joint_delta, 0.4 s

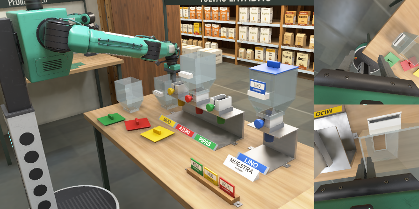R joints 74 10 -88 52 77 -79 44, 739 -65 168, 1 0 -100, 2 100 0, 3. L joints 73 77 -70 130 89 -95 -101, 424 361 360, 0 1 -100, 46 -89 0, 60. Torso joints 742. Base. Camera -245 -1495 710, 48 80 -36, 84 -54 -8

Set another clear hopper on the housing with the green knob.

R546560501637522450571497 L501501501502502499501500 T499 B500500500
